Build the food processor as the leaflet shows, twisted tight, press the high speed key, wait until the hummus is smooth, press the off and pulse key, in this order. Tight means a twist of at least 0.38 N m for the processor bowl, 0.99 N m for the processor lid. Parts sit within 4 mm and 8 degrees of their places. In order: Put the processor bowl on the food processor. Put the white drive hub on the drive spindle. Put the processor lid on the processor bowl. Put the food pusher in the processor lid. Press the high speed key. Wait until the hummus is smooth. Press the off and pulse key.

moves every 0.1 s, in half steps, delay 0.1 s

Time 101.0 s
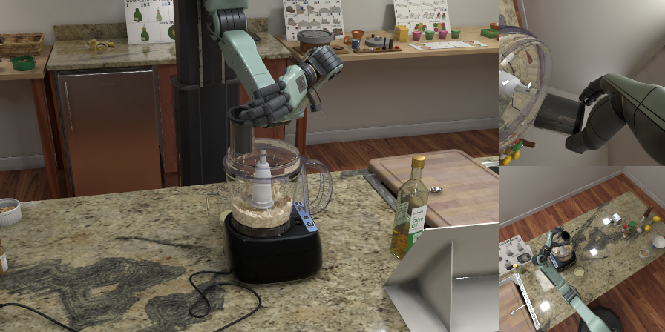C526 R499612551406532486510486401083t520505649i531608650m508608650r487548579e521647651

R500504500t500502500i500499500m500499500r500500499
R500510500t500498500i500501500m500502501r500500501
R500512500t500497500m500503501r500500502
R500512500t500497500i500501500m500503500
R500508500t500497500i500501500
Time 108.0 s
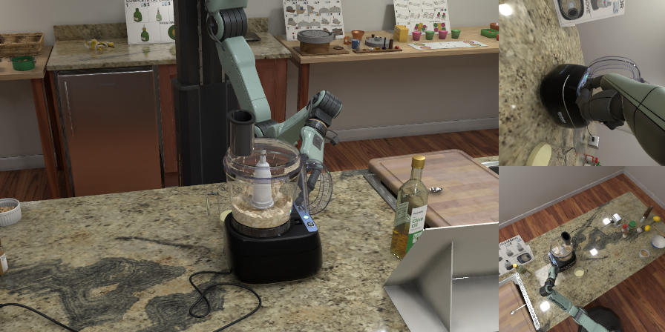C526 R528678591432572485520499402000t541593613i537632645m507549578r486545570e516683686

R527446517i499500500
R538444523i498501500
R542448524
R536460519
R525472513
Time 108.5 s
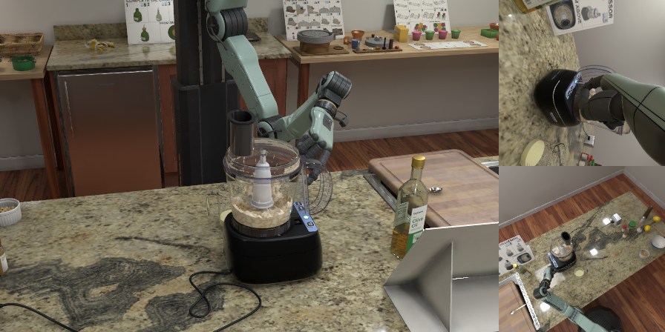C526 R535665596432572485520499402000t541593613i537632645m507549578r486545570e524677683

R512486507
hold
hold
hold
hold
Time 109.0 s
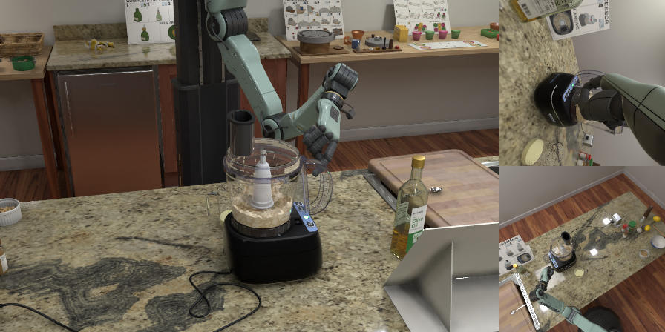C526 R539661598432572486520500402000t541593613i537632645m507549578r486545570e527675682

hold
hold
hold
hold
hold
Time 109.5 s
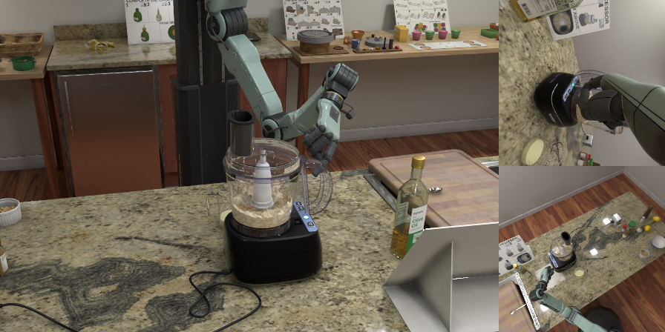C526 R539661598432572486520500402000t541593613i537632645m507549578r486545570e527675682

hold
hold
hold
hold
hold
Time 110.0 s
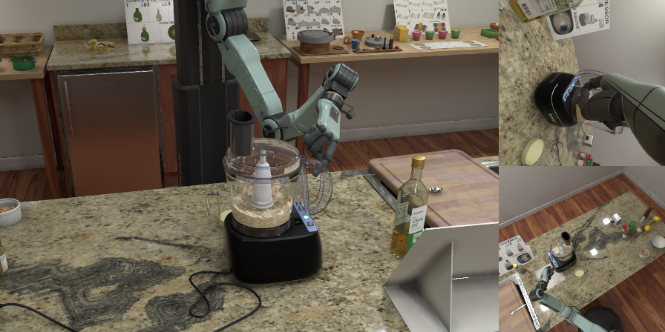C526 R539661598432572486520500402000t541593613i537632645m507549578r486545570e527675682

hold
hold
hold
hold
hold
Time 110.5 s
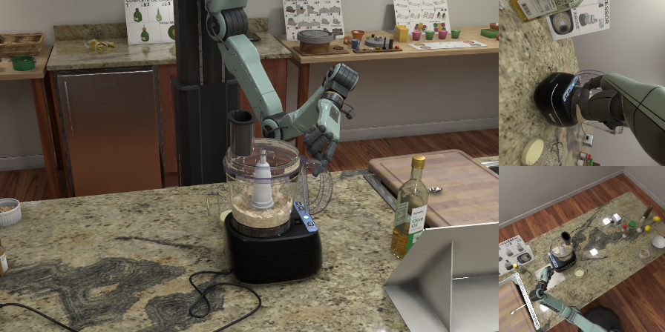C526 R539661598432572486520500402000t541593613i537632645m507549578r486545570e527675682

hold
hold
hold
hold
hold
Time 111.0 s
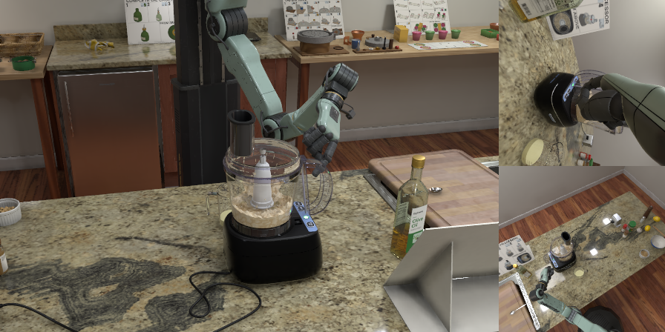C526 R539661598432572486520500402000t541593613i537632645m507549578r486545570e527675682

hold
hold
hold
hold
hold
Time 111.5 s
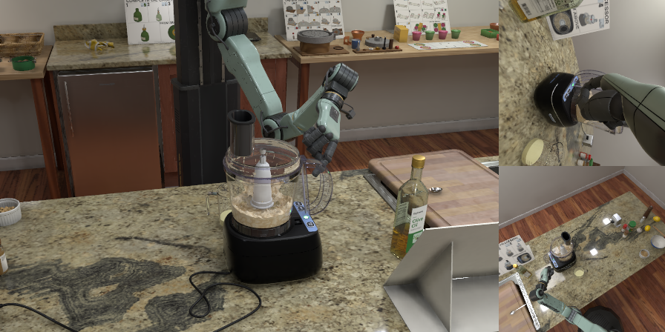C526 R539661598432572486520500402000t541593613i537632645m507549578r486545570e527675682

Rt500499502
Rt499487515i498499502m500498509r500499504
Rt494460532i494496503m500507540r500497526
Rt484417535i492494503m499537564r499521562
Rt484419522i493494502m498575559r498562570
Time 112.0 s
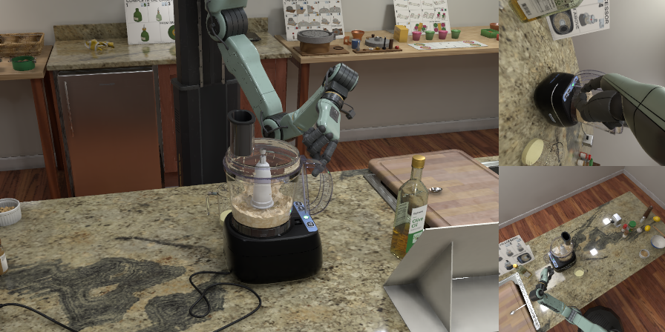C526 R539661598432572486520500402000t540580628i535631646m507546591r486542578e527675682

Rt484435504m498569532r498577548
Rt491465496i498499501r499556515
Rt495483496m500515499
Rm500505500r500513497
hold
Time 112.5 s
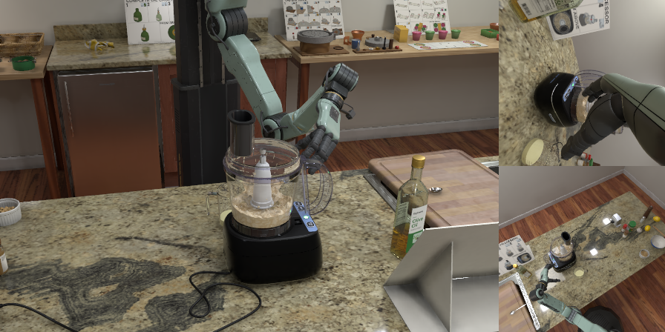C526 R539661598432572486520500402115t520489648i527626649m505623650r484617647e527675682

hold
hold
hold
hold
hold
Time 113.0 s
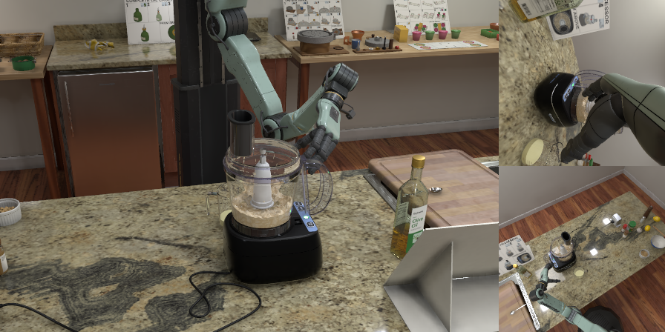C526 R539661598432572486520500402115t520487647i527626649m505626650r484626645e527675682

hold
hold
hold
R521488496497498500500t500502501i500498501m500498500r500498500
R546476491495494503500
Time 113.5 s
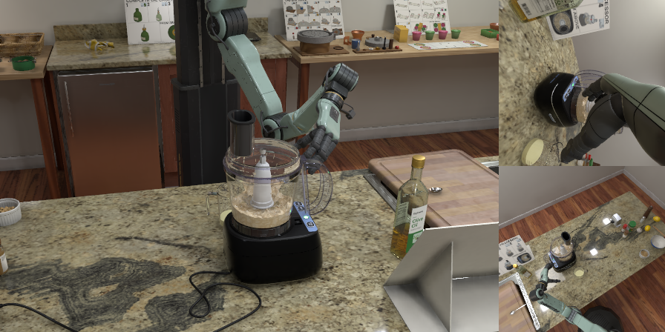C526 R539661598432572486520500402115t520487647i527626649m505626650r484626645e527675682

R568468483492490504500
R578464471489486504500
R578464455489484504500
R571468439489482504500
R562474427489482504500
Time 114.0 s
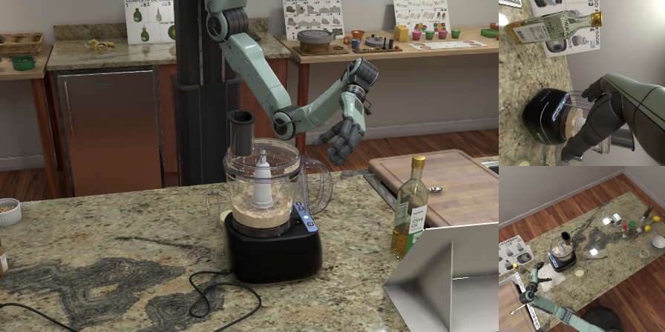C526 R556652590431568474529493405115t520489648i527622650m505624650r484624645e537667679

R557480420490482502500
R550488414492480501500
R541492409492480501500
R532500404493482502500
R523508402494482501500
